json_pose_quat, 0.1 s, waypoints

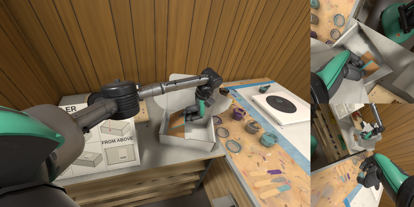R 383 -318 293, 24 -8 -97, 35 94 1, 25, tips 15 27 124, 21 67 125, 4 66 125, -13 67 122, -27 69 109. L 522 142 128, -22 71 -67, -19 64 75, 3, tips 16 -36 124, 21 -55 125, 5 -54 125, -12 -53 122, -28 -51 109. Base. Head 29 40. Camera 92 41 602, 64 37 -67, 48 -88 -2
{"right": {"position": [0.383, -0.318, 0.293], "rotation": [0.127, 0.178, 0.976, -0.017], "gripper": 0.025, "thumb": [0.015, 0.027, 0.124], "index": [0.021, 0.067, 0.125], "middle": [0.004, 0.066, 0.125], "ring": [-0.013, 0.067, 0.122], "little": [-0.027, 0.069, 0.109]}, "left": {"position": [0.522, 0.142, 0.128], "rotation": [0.064, 0.135, -0.903, -0.403], "gripper": 0.003, "thumb": [0.016, -0.036, 0.124], "index": [0.021, -0.055, 0.125], "middle": [0.005, -0.054, 0.125], "ring": [-0.012, -0.053, 0.122], "little": [-0.028, -0.051, 0.109]}, "base": [0.000, 0.000, 0.000], "head": [0.504, 0.702]}

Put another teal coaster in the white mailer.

{"right": {"position": [0.384, -0.318, 0.292], "rotation": [0.124, 0.178, 0.976, -0.017], "gripper": 0.026, "index": [0.022, 0.068, 0.125]}, "left": {"position": [0.527, 0.144, 0.104], "rotation": [0.061, 0.134, -0.903, -0.403], "gripper": 0.001, "thumb": [0.015, -0.055, 0.117], "index": [0.020, -0.042, 0.120], "middle": [0.005, -0.050, 0.123], "ring": [-0.012, -0.052, 0.121], "little": [-0.027, -0.053, 0.109]}, "base": [0.000, -0.001, 0.000], "head": [0.500, 0.701]}
